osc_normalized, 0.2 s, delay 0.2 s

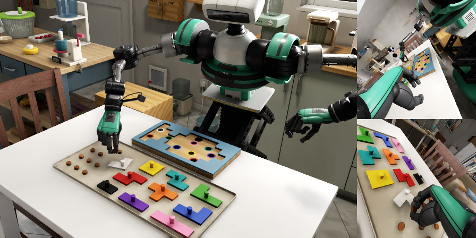R 602 -198 51, 1 1 -100, 88 47 1, 11, tips 15 32 124, 24 57 125, 7 60 125, -10 40 63, -21 39 57. L 322 365 164, 6 -28 -96, -18 94 -28, 26, tips 15 -26 124, 23 -67 125, 6 -67 125, -10 -40 67, -21 -39 60. Base. Camera 1394 571 737, -75 -47 -46, -55 84 3

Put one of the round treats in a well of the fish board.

[-0.170, 0.241, 0.038, 0.001, -0.005, 0.022, 0.85, 0.000, 0.000, 0.000, 0.000, 0.000, 0.000, 0.000, 0.000, 0.000, 0.000, 0.000, 0.000, 0.000, 0.000, 0.000, 0.000, 0.000, 0.000, 0.000, 0.000, 0.000, 0.46, 0.000, 0.000, 0.000, 0.000, 0.000, 0.000, 0.000, 0.000, 0.000, 0.000, 0.000, 0.000, 0.000, 0.000, 0.000, 0.000, 0.000, 0.000]
